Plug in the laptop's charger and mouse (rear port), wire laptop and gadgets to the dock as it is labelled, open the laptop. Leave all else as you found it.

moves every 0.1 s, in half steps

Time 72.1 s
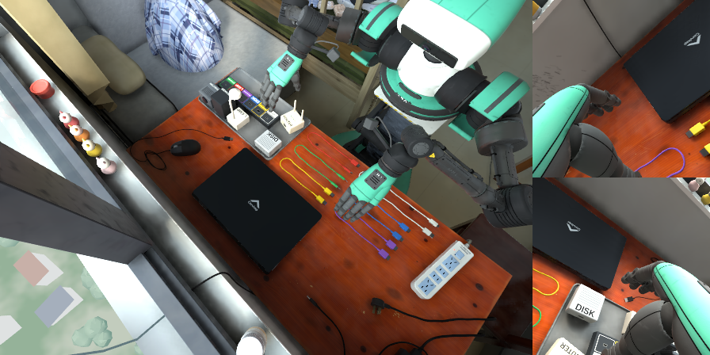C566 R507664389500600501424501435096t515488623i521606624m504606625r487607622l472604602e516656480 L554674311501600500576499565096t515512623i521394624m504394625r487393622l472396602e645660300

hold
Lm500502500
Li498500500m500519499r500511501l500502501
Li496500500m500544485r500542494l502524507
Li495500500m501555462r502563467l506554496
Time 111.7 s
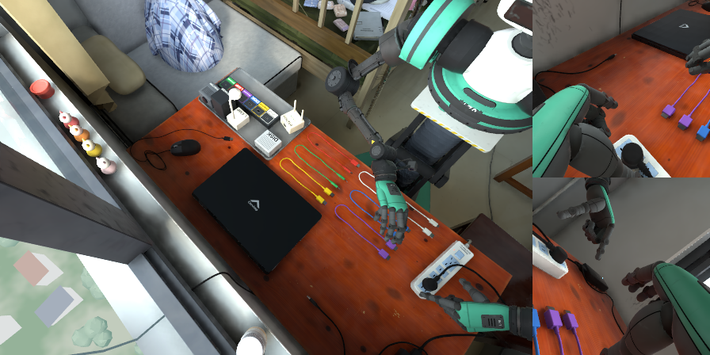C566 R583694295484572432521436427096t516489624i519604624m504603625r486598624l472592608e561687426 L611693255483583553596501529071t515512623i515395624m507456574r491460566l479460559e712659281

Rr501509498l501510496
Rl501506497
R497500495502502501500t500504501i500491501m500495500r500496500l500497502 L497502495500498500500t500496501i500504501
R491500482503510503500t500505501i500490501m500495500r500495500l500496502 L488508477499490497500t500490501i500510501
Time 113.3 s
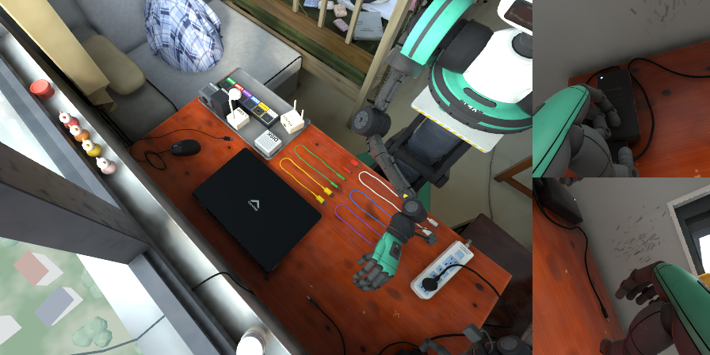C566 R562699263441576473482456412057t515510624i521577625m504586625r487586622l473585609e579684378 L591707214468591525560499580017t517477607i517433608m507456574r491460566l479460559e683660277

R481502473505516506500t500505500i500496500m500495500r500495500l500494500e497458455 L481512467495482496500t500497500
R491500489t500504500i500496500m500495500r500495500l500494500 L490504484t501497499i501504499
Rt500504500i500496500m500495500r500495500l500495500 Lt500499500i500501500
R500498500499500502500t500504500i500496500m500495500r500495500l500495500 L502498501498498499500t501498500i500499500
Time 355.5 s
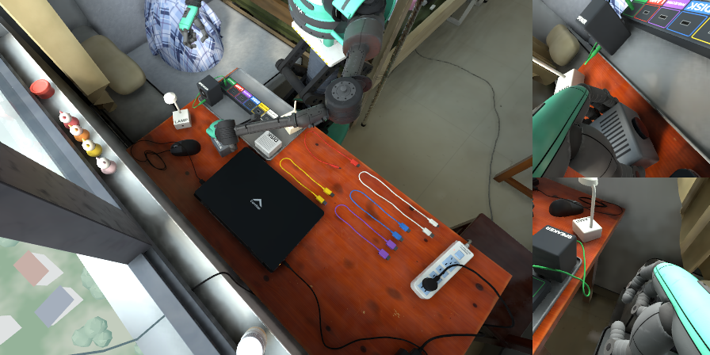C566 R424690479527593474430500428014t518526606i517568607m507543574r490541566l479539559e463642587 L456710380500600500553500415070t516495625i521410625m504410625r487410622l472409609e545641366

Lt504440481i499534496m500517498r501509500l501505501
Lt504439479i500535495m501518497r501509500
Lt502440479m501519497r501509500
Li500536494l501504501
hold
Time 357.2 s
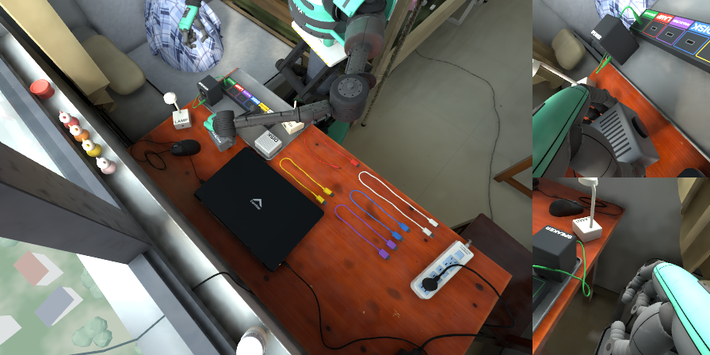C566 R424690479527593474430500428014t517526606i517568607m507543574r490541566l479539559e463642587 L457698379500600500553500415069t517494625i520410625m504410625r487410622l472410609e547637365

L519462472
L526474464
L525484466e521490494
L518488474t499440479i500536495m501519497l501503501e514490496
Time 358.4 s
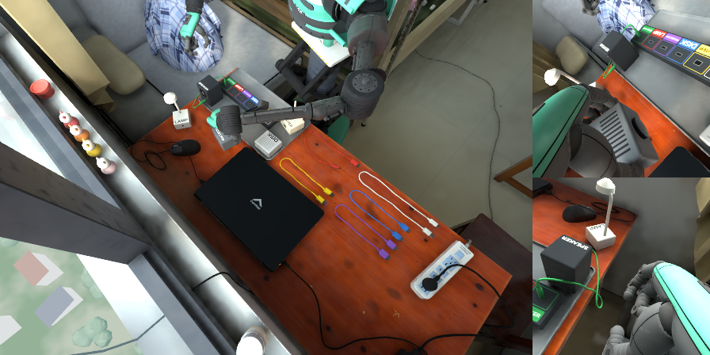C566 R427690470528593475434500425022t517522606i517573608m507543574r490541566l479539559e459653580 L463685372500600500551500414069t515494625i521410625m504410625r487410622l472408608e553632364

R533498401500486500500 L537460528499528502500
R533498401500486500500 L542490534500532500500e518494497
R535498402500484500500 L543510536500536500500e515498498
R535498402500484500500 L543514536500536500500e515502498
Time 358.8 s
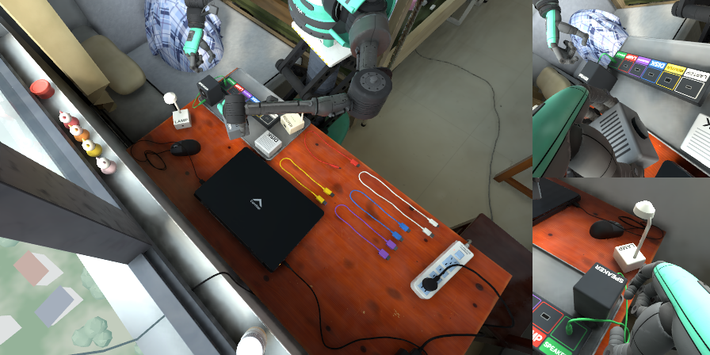C566 R435690446532593480444501417023t517521606i516574608m507543574r490541566l479539559e452667560 L472682380499600500527500404069t515494625i521410625m504410625r487410622l472408608e557631363

R533498401499486502500 L545518537500536500500e515504498
R533500401499486502500 L546520535498536499500
R533498401498486499500 L544516535498536499500
R534498406498486499500 L544514535500534500500
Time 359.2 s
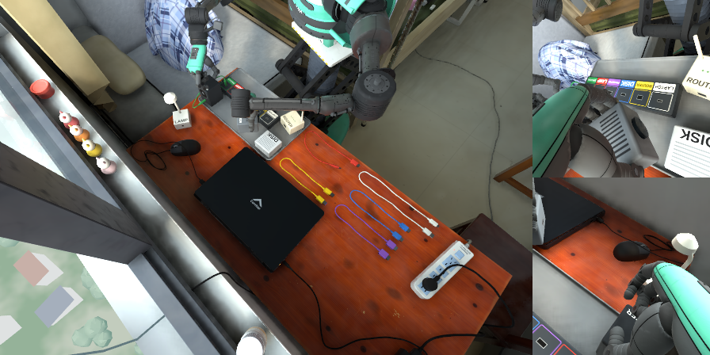C566 R443690426534593483454501411023t517521606i516574608m507543574r490541566l479539559e448671538 L481686387499600499501499400069t515494625i521410625m504410625r487410622l472408608e560632363

R528498423499488502500 L537512530500528500500l501503501
R519498445499492502500 L526508523500520500500
R509500471 L513502512
hold
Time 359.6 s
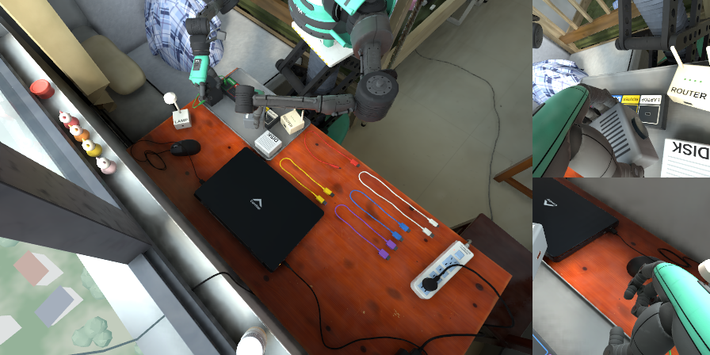C566 R446690415534593485458500409023t517521606i516574608m507543574r490541566l479539559e448671526 L486688391498600499489499401069t515494625i521410625m504410625r487410622l472408608e562633363

R499500502498500499500
hold
hold
R502498501
B500503501
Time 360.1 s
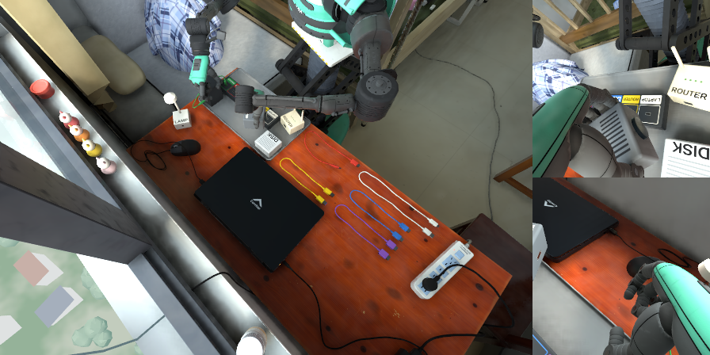C566 R446690416534593484458500409023t517521606i516574608m507543574r490541566l479539559e448671526 L486688391499600499489499401069t515494625i521410625m504410625r487410622l472408608e562633363

B499507502
B498512503
B497517504
B497523505
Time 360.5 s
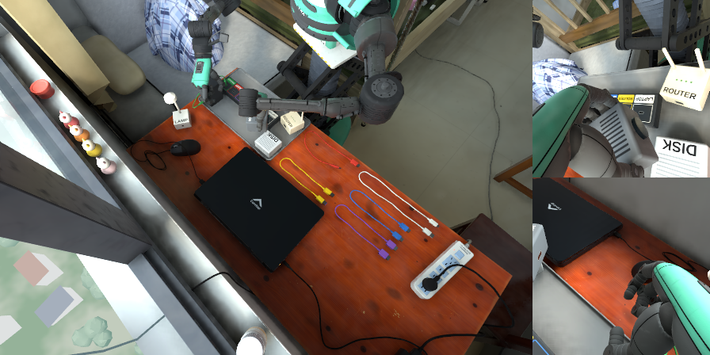C566 R450690411535593484459500409023t517521606i516574608m507543574r490541566l479539559e451671522 L490688387499600499490499401069t515494625i521410625m504410625r487410622l472408608e566633359

L503498499t502440479r500509500l501503501 B496528507
B495532508
B495536509
Ll501500500 B494541510
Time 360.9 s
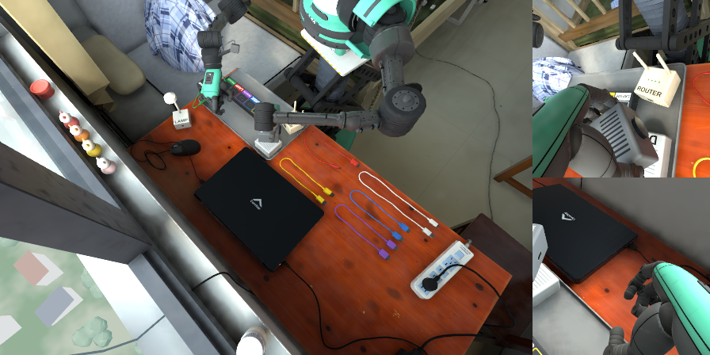C566 R458690401535593485461500408023t517521606i516574608m507543574r490541566l479539559e459671509 L499688377499600499492499400069t515494625i521410625m504410625r487410622l472407608e577633349

B493545511
L503498499 B493548512
B493550513
B492553513
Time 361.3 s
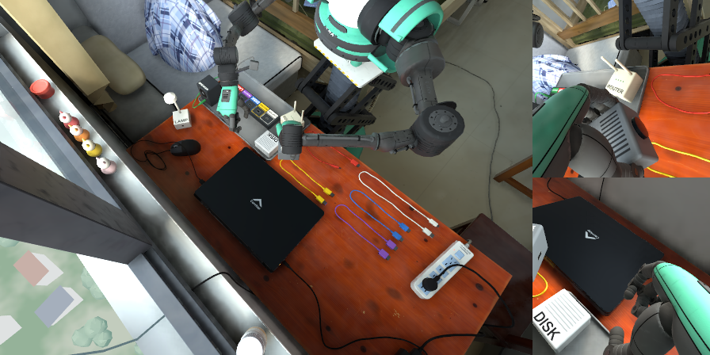C566 R474690383535593486464500407023t517521606i516574608m507543574r490541566l479539559e471671490 L515688361499600499495499400069t515494625i521410625m504410625r487410622l472406608e595633335

B491556514
Lt503440479l499500500 B491559514
B491560515
B491561515
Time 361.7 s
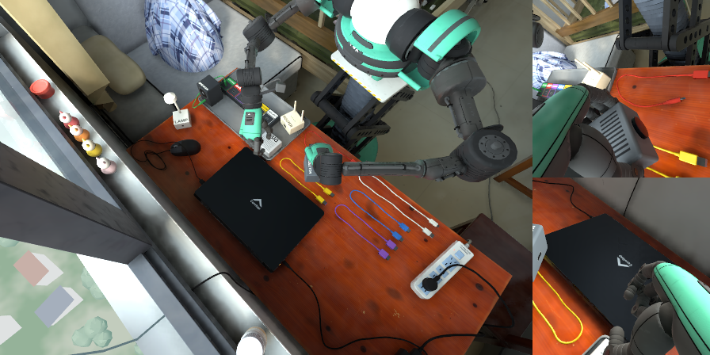C566 R497690358536593488468500405023t517521606i516574608m507543574r490541566l479539559e487671468 L539688338499600499500499400069t515494625i521410625m504410625r487410622l472406608e617633318

Ll500501500 B490561516
B490562515
B491561515
Ll500502501 B491561515
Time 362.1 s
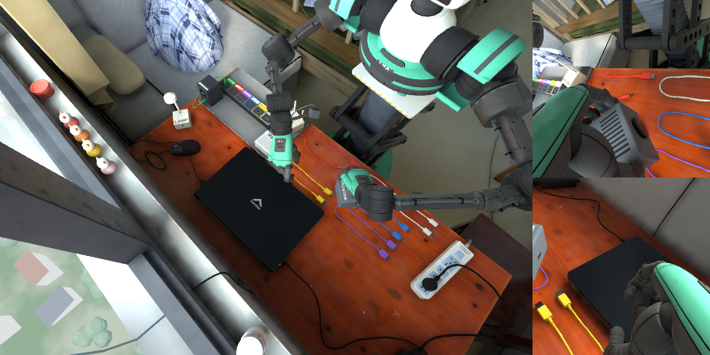C566 R520690336536593490473500404023t517521606i516574608m507543574r490541566l479539559e505671445 L563688318499600499504499400069t516494625i521410625m504410625r487410622l472407608e642633301

B491560515
B491559515
Ll501500500 B491556514
B492554514
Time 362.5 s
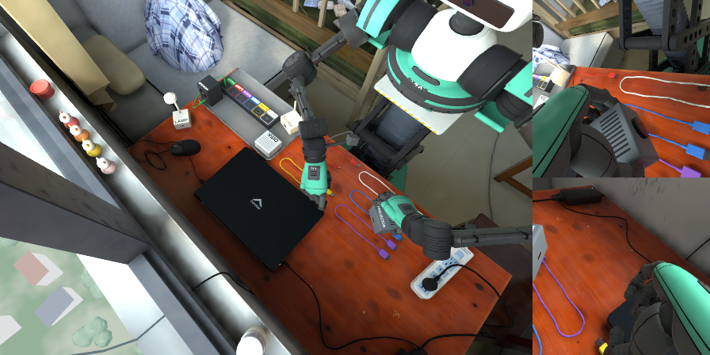C566 R543690315537593491477500403023t517521606i516574608m507543574r490541566l479539559e523671424 L587688299499600499509499400069t516494625i521410625m504410625r487410622l472407608e666633286

B492551513
B493548512
B493544511
B494541510
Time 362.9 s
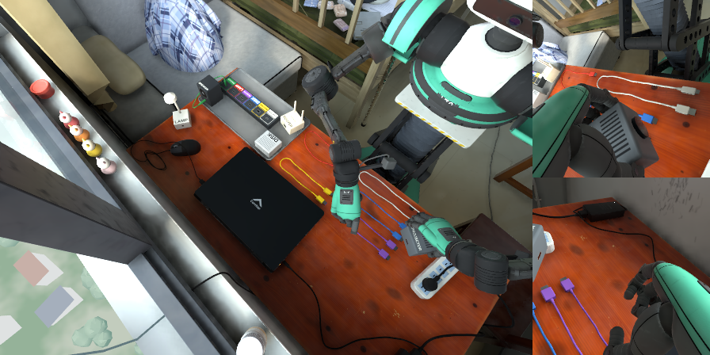C566 R563690299537593493480500402023t517521606i516574608m507543574r490541566l479539559e539671407 L607688285499600499512499401069t516494625i521410625m504410625r487410622l472407608e687633274

B495537509
B496532508
B496527507
B496523506
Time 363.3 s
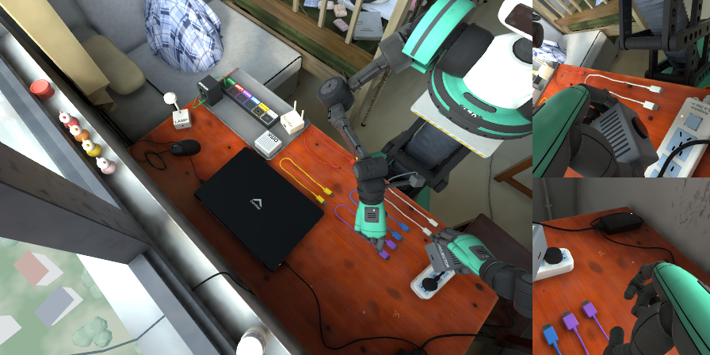C566 R576690288537593494483500402023t517521606i516574608m507543574r490541566l479539559e550671396 L621688275499600499515499401069t516494625i521410625m504410625r487410622l472407608e701633267

B497518504
B498513503
B499508502
Ll499500500
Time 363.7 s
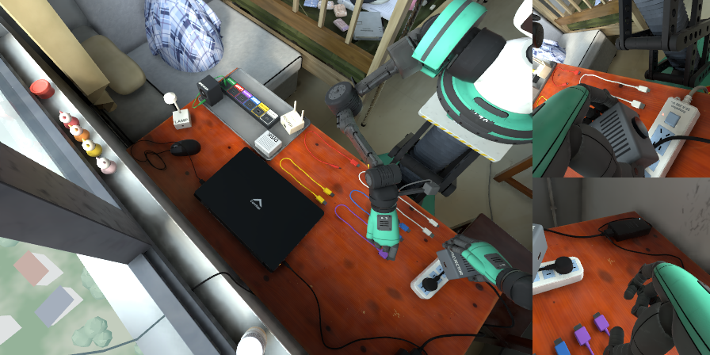C566 R582690284537593494484500401023t517521606i516574608m507543574r490541566l479539559e555671391 L627688271499600499516499401069t516494625i521410625m504410625r487410622l472407608e707633264

hold
hold
hold
hold
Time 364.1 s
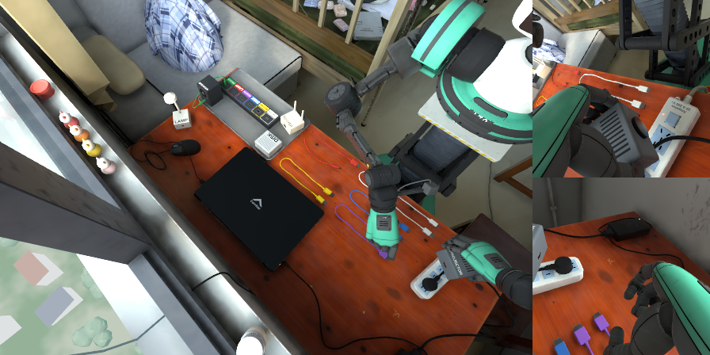C566 R582690284537593494484500401023t517521606i516574608m507543574r490541566l479539559e555671391 L626688271499600499516499401069t516494625i521410625m504410625r487410622l472407608e707633264

R501518498
R499540497
R497560497
R497570497
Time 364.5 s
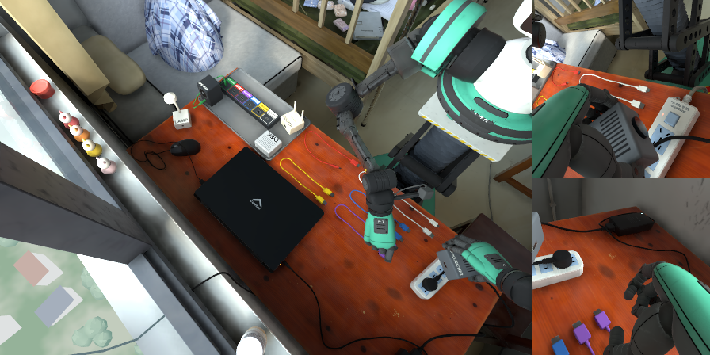C566 R582695284537593494484500401023t517521606i516574608m507543574r490541566l479539559e556674392 L627688271499600499516499401069t516494625i521410625m504410625r487410622l472407608e707633264

R497562497499502502500
R499546497
R501522498
hold
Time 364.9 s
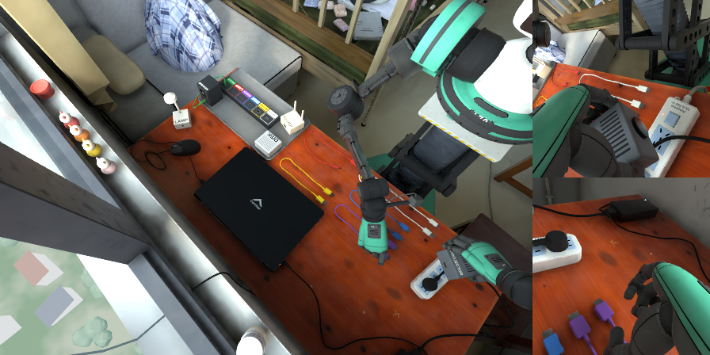C566 R581707283537593494483500401023t517521606i516574608m507543574r490541566l479539559e558677394 L627688271499600499516499401069t516494625i521410625m504410625r487410622l472407608e707633264

hold
hold
hold
R510514495
R521530488
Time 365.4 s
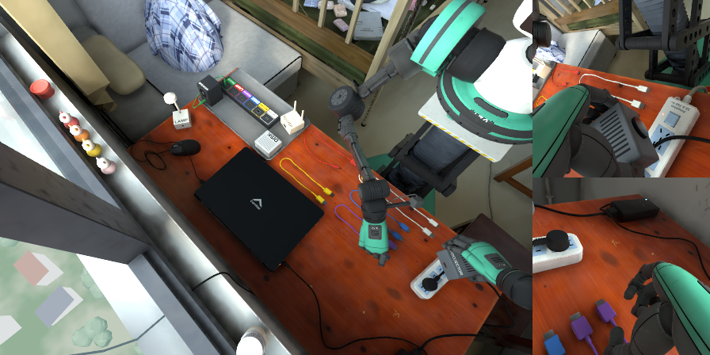C566 R583709282537593493483500401023t517521606i516574608m507543574r490541566l479539559e559677393 L627688271499600499516499401069t516494625i521410625m504410625r487410622l472407608e707633264

R521542488
R513544492
R508534496 Ll501500500
R502522501
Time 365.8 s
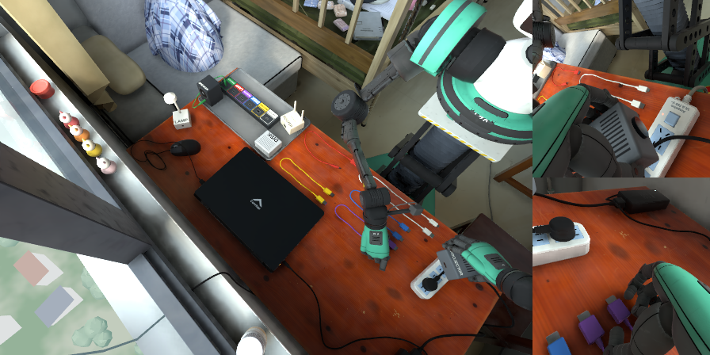C566 R585717280537593493483500401023t517521606i516574608m507543574r490541566l479539559e562680392 L627688271499600499516499401069t516494625i521410625m504410625r487410622l472406608e707633264

R499512502
R499510502
Rt500500501
R500504500
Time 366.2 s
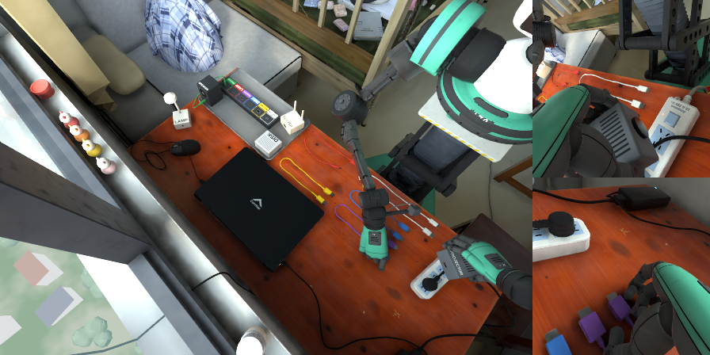C566 R585718280537593493483500401023t517520606i516573607m507543574r490541566l479539559e562681392 L627688271499600499516499401069t516494625i521410625m504410625r487410622l472406608e707633264

hold
hold
R501502503500512500500
R501502503500526500500
R503504503500534500500
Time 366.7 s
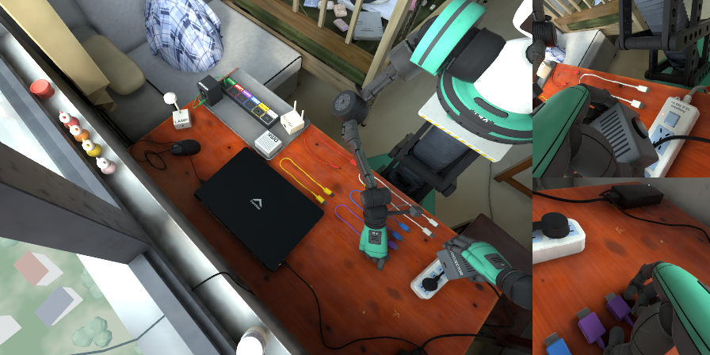C566 R585718281536593491475500403023t516521606i516573607m507543574r490541566l479539559e563682393 L627688271499600499516499401069t516494625i521410625m504410625r487410622l472406608e707633264

R504504501500534500500
R504504501500534500500
R502504501500534500500t500499501
R504504501500534500500
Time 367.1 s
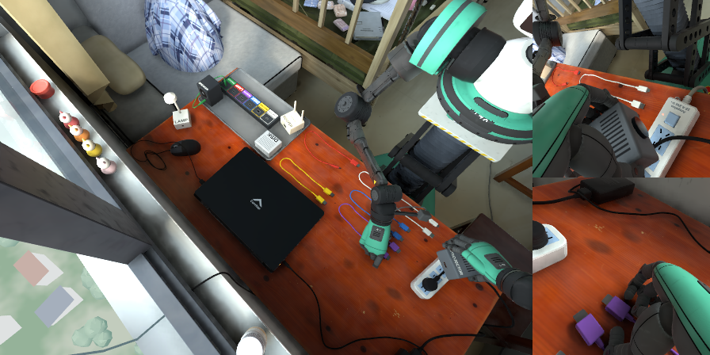C566 R585718280533593482452500412023t516521606i516573607m507543574r490541566l479539559e566685394 L627688271499600499516499401069t516494625i521410625m504410625r487410622l472406608e707633264

R504502501499534502500e519516500
R504502501499534502500
R504502501498532499500 Ll499500500
R502504501498522499500
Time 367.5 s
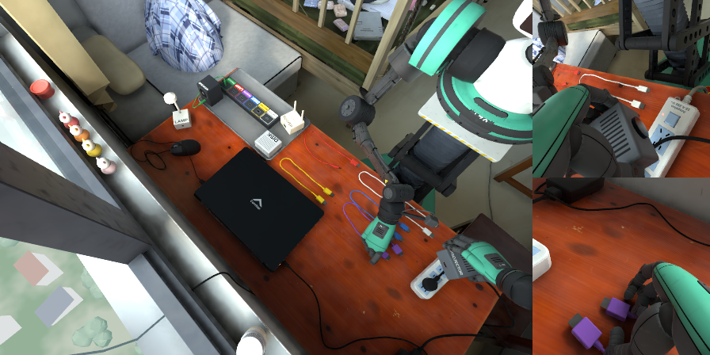C566 R585718280528593475433500426023t516521606i516574607m507543574r490541566l479539559e571689394 L627688271499600499516499401069t516494625i521410625m504410625r487410622l472406608e707633264

hold
hold
R503504499505496497500t501502500i500497500
R503506497508492494500t501505500i501495500
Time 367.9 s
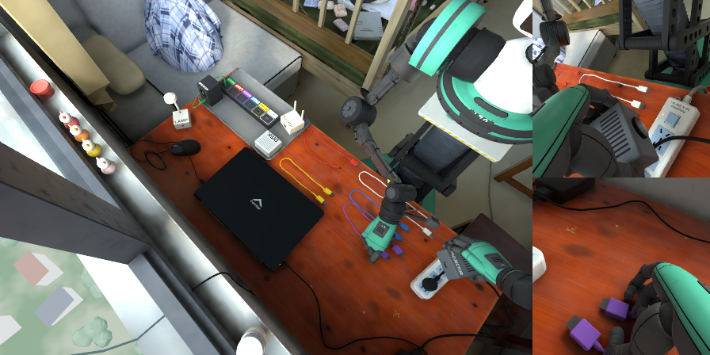C566 R585718280528593475431501428023t516521606i517573607m507543574r490541566l479539559e571689393 L627688271499600499516499401069t516494625i521410625m504410625r487410622l472406608e707633264

R503504497
Ri500496501
Rt500502500i500496501
Rt500502500i500496501
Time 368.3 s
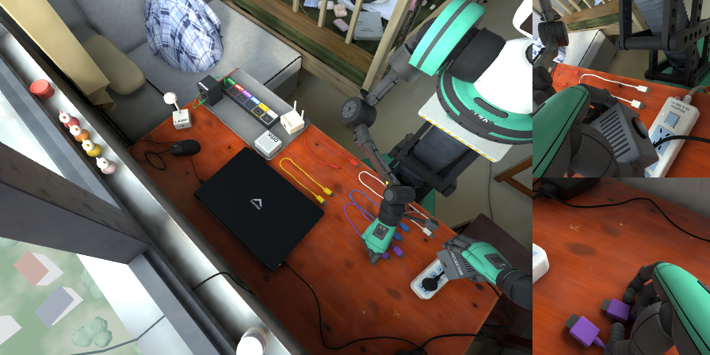C566 R585718280530593477433504426015t517525607i517568607m507543574r490541566l479539559e571688392 L627688271499600499516499401069t516494625i521410625m504410625r487410622l472406608e707633264

Rt500502500i500496501
Rt500503500i500496501
Rt500503500i500495501
Rt501504500i501495500
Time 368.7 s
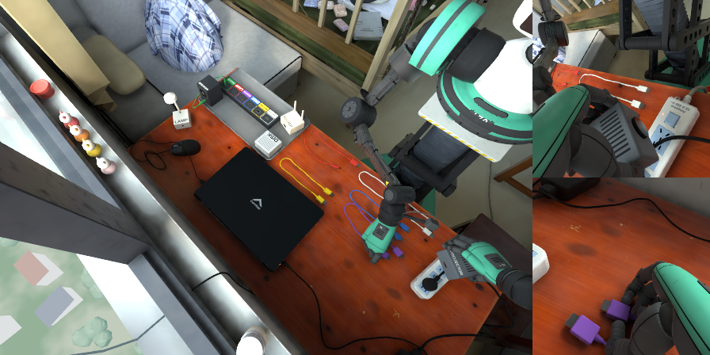C566 R585718280530593477433504426010t517528607i518563608m507543574r490541566l479539559e571688392 L627688271499600499516499401069t516494625i521410625m504410625r487410622l472406608e707633264

Ri501495500
Rt500500499i500499499
Rt500507496i501492496m500500498r500500499l500501499
Rt501515493i502486493m500500497r500500497l501501498
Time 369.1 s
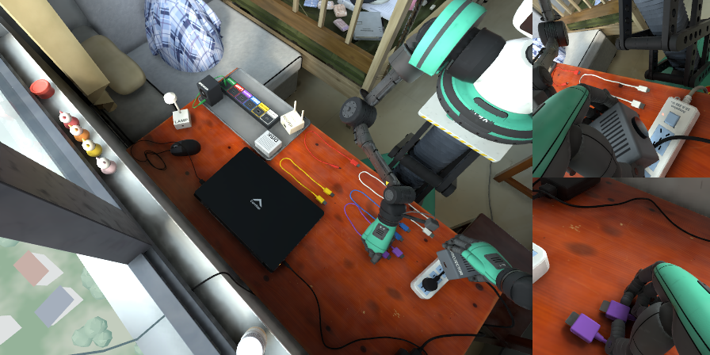C566 R585718280530593477433504426008t517529606i518561607m507543574r490541565l479539559e571688392 L627688271499600499516499401069t516494625i521410625m504410625r487410622l472406608e707633264

Rt502519491i504483491m500500497l501501497
Rm500500497r500500497
Ri504482489m500500497r500500497l500500498
Rt502519490m500500497l500500498
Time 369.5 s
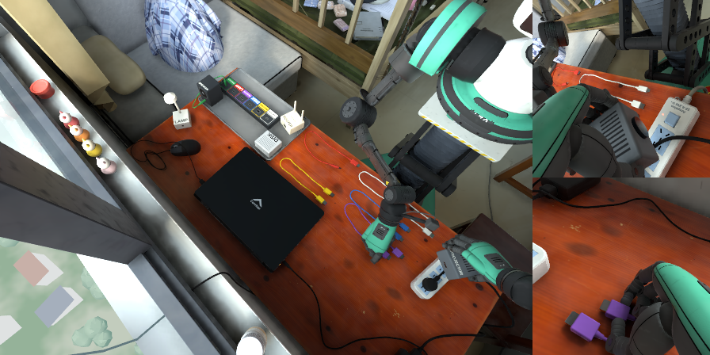C566 R585718280530593477433504426007t518531607i518561608m507543570r490541562l479540556e571688392 L627688271499600499516499401069t516494625i521410625m504410625r487410622l472406608e707633264

Rm500500497r500500497l500500498
hold
Rm500500497r500501497l500501498
R500488500500498500500 L495498496500502500500
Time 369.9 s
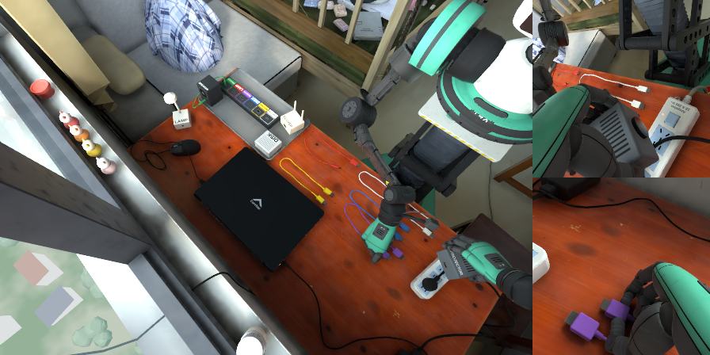C566 R585718280530593477433504426007t519531607i518561608m507543567r490541559l479540553e571688392 L627688271499600499516499401069t516494625i521410625m504410625r487410622l472406608e707633264

R497462495500494500500m500500497r500501498l500501498 L484498491500504500500
R490436484500484500500t501516491i504483491m500501498r500501498 L476496488500506500500
R482428471498472499500t500512494i502487494m500501498l500501498 L474496488500506500500
R478434464498464499500t500509496i502490496m500501498 L473498485500506500500r501509500l501500500
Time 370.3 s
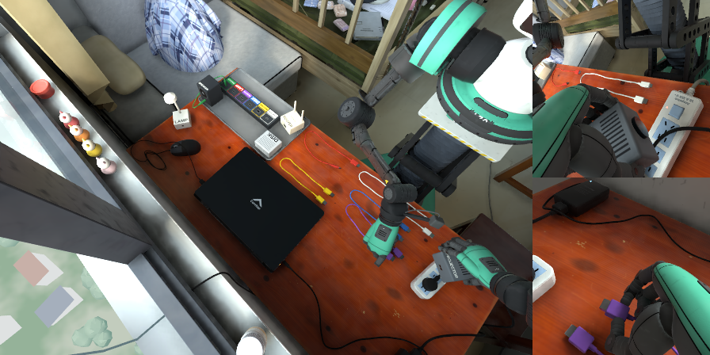C566 R584708277532593481441503419007t519531607i518561608m507544564r490542556l478541551e568684388 L623688269499600499512499401069t516494625i521410625m504410625r487410622l472406608e702633263

R476444461497462501500t500510495i502489494m500501499r499501499 L468498482500508500500
R479452460497462501500t500509496i502490495 L464498480499510502500
R481460461497462501500 L462498480499510502500
R485464462497462501500 L462498480500510500500l500499500
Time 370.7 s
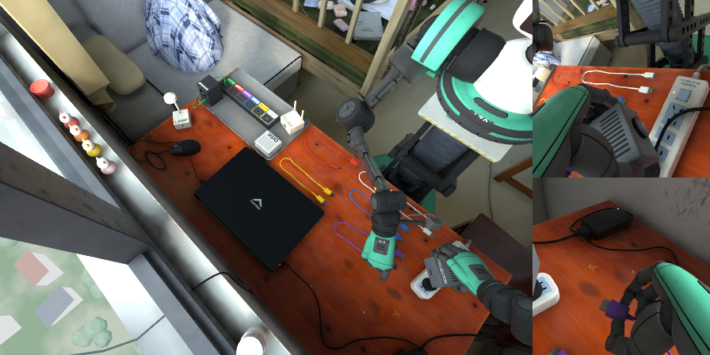C566 R580699270535593488463502407008t519531607i518561608m507545562r490543556l478542550e564675379 L616688265498600499506499400069t515494625i521410625m504410625r487410622l472406607e692634262

R489470461497462501500t500511495i502488494 L464498480500508500500
R495476461497462501500t501513494i503487493l500500501 L470498482500508500500e455494505
R497480461496462501500t501514492i503485491 L477496487499506502500
R499484468496468501500t501516491i503484490 L478496489497506501500
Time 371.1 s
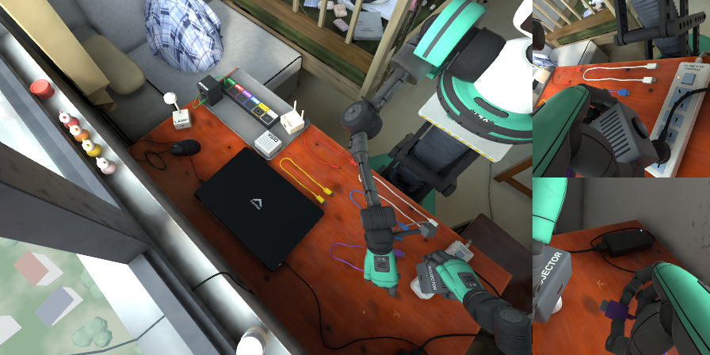C566 R578693261537593497490501400008t518531607i519561609m507545563r490543556l478542551e566666368 L609688261499600500500500400069t516494625i521410625m504410625r487410622l472406607e682634263

R501490475497474501500t501518490i502482489 L482498490
R502494486499484502500t501519490i502481488l501500500 L485498493500504500500
R502496494
Rt502517491i503483490
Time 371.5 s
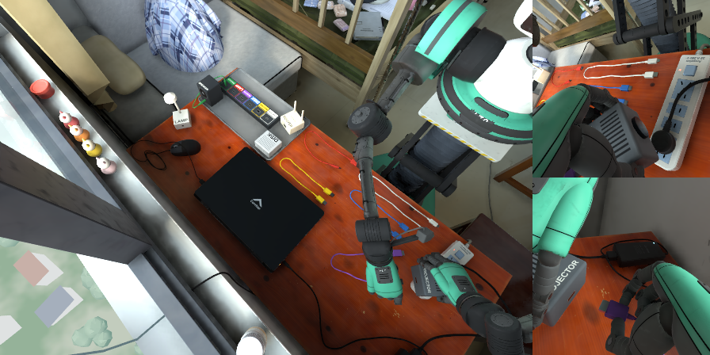C566 R578691257536593502507500400007t518531607i519561609m507545563r489543556l478542551e568661362 L606688259499600500497500400069t516494625i521410625m504410625r487410622l472406607e678634264

Rt501512494i501487493m500500499
Rt501509496i502490495
hold
R508502502498500499500t500509495 L500496500
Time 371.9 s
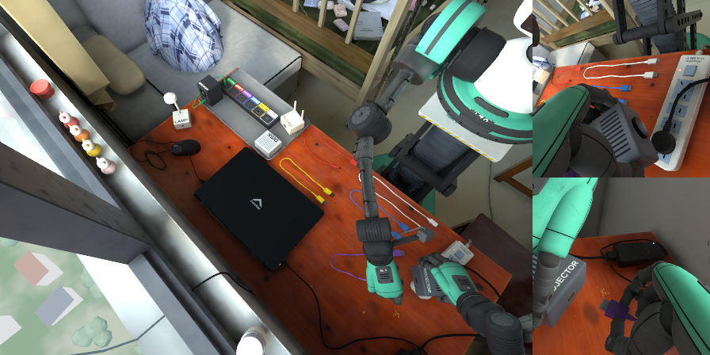C566 R578691257536593502506499400008t519531607i519561609m507545562r489543556l478542551e568661362 L606688259498600500497500400069t516494625i521410625m504410625r487410622l472406607e678634264

R517504505m500500501
R527506508497502501500
R533506508497502501500
R532504506
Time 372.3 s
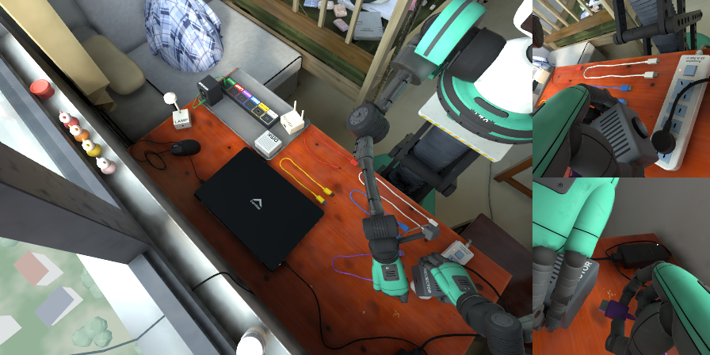C566 R583693258536593500505498400007t519531607i519561609m507545562r489543556l478542551e568665365 L606688259498600500497500400069t516494625i521410625m504410625r487410622l472406607e678634264

R525500501498500499500
R516500501
hold
hold
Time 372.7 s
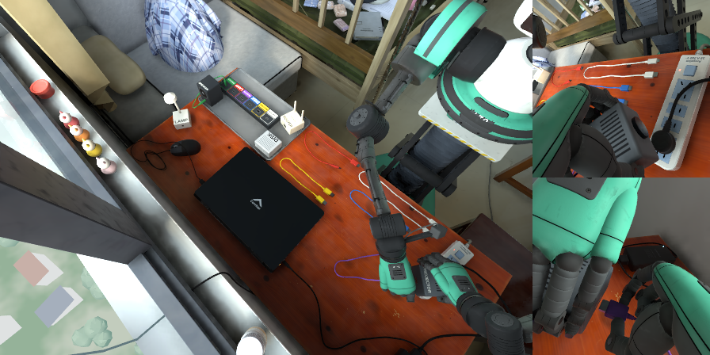C566 R587693258536593499505497400007t519531607i519561609m507545563r489543556l478542551e569666365 L606688259498600500497500400069t516494625i521410625m504410625r487410622l472406607e678634264

hold
Ll499500500
hold
R502496501501504503500
R504494499504510508500e491494501
R504496499504510508500
